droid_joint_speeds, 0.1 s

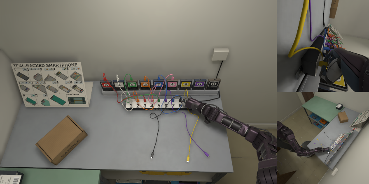R joints -34 36 48 85 14 -18 -27, 234 -697 46, 0 -85 -52, 99 -9 15, 1, tips 12 34 87, 14 57 92, 6 38 52, -8 36 47, -19 35 42. Torso joints 725. Base. Camera 478 -52 1240, 4 -52 -85, -99 7 -8

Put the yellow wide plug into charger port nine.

[0.05, 0.00, -0.02, -0.01, -0.03, -0.02, -0.01, 1.00, 0.002, -0.015, 0.033, -0.012, 0.028, 0.047, 0.000, -0.010, 0.011, 0.000, 0.000, 0.000, -0.003, -0.010, 0.011, 0.000, 0.000, 0.000, 0.00]
